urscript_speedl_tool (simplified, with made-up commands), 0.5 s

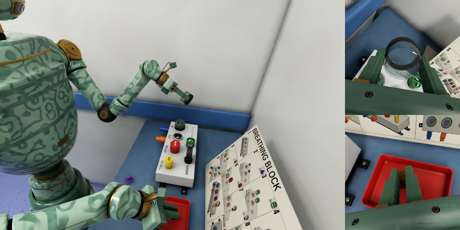R 36 553 297, 73 65 23, 29 1 -96, 11. L 80 363 743, 81 57 -8, 13 -31 -94, 53. Camera 1474, 3 53 84, 100 -5 0

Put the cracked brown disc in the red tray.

right: speedl(in_tool([-0.045, 0.002, 0.039, 0.00, 0.00, 0.00]), a=5)
right: rq_move(236)
left: speedl(in_tool([0.000, 0.000, 0.000, 0.00, 0.00, 0.00]), a=5)
left: rq_move(156)
